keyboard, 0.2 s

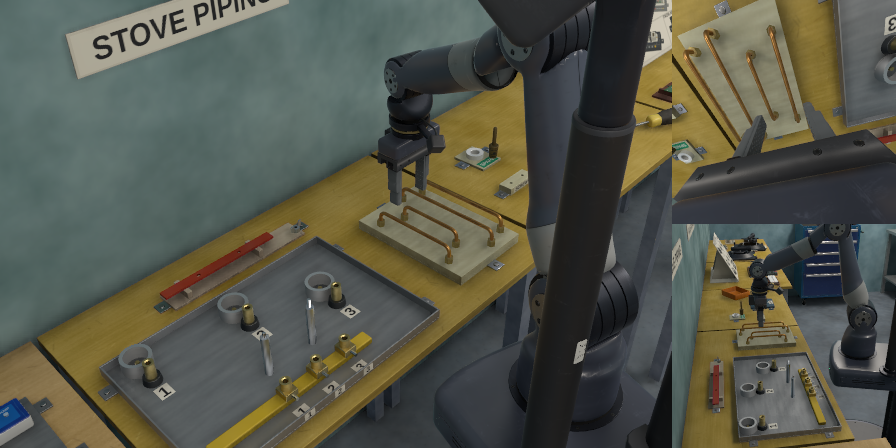R 97 728 1104, 0 100 0, -73 0 -69, 56. Base. Camera 842, -3 59 81, 100 5 0

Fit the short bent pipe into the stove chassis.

> d11 f6 x35
